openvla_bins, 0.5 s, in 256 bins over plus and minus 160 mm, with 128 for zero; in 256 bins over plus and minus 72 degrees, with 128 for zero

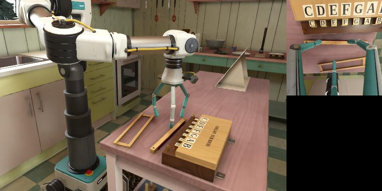R 105 87 814, -2 93 36, -89 15 -44, 101, tips 0 -56 200, 51 29 200, -48 28 200. Base. Camera 438, 1 -94 -35

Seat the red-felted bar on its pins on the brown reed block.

122 140 133 127 129 128 82 128 144 128 115 121 128 142 120 128 128 128 128
